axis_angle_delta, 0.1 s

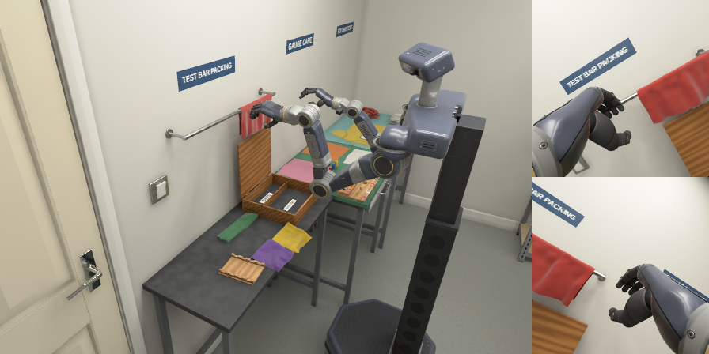R 595 -217 1302, 87 15 -46, 47 0 88, 41, tips 15 19 124, 21 75 125, 4 75 126, -13 75 122, -27 77 109. L 595 180 1332, 66 -17 -73, -74 0 -67, 41, tips 14 -19 124, 21 -75 125, 4 -75 125, -13 -75 122, -27 -77 109. Base. Camera -114 1362 1831, 44 -76 -48, -86 -51 1

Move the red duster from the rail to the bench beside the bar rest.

right position: 0.2 0.7 0.7; rotation: 0.99 -0.13 0.11 0.1; gripper: 4.1; thumb: 0.0 0.0 0.0; index: 0.0 0.0 0.0; middle: 0.0 0.0 0.0; ring: 0.0 0.0 0.0; little: 0.0 0.0 0.0
left position: 0.6 -0.6 0.5; rotation: 0.05 1.00 0.00 0.6; gripper: 4.1; thumb: 0.0 0.0 0.0; index: 0.0 0.1 0.0; middle: 0.0 0.0 0.0; ring: 0.0 0.1 0.0; little: 0.0 0.1 0.0
base: 0.0 0.0 0.0
